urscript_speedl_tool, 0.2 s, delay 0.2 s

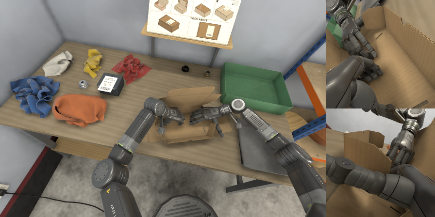R 247 738 398, -43 90 -4, -89 -43 -14, 84, tips 122 1 31, 22 105 125, 4 94 126, -12 87 121, -29 104 102. L 97 715 380, -3 99 12, -99 -1 -15, 63, tips 15 -8 124, 21 -86 126, 4 -85 125, -13 -86 122, -27 -88 109. Base. Camera 734, 5 83 55, 100 -6 0

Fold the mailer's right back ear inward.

speedl(in_tool([-0.002, -0.001, 0.001, 0.00, 0.00, 0.00]), a=5) # right
rq_move(39) # right
set_thumb([0.000, 0.000, 0.000]) # right
set_index([0.000, 0.000, 0.000]) # right
set_middle([0.001, 0.005, -0.003]) # right
set_ring([0.000, 0.000, 0.000]) # right
set_little([0.000, 0.000, 0.000]) # right
speedl(in_tool([0.012, 0.010, -0.205, 0.09, 0.01, -0.35]), a=5) # left
rq_move(160) # left
set_thumb([0.007, -0.105, -0.017]) # left
set_index([-0.005, 0.052, -0.004]) # left
set_middle([0.000, 0.030, -0.005]) # left
set_ring([0.000, 0.000, 0.000]) # left
set_little([0.000, 0.000, 0.000]) # left
set_base([0.000, 0.000, 0.00])
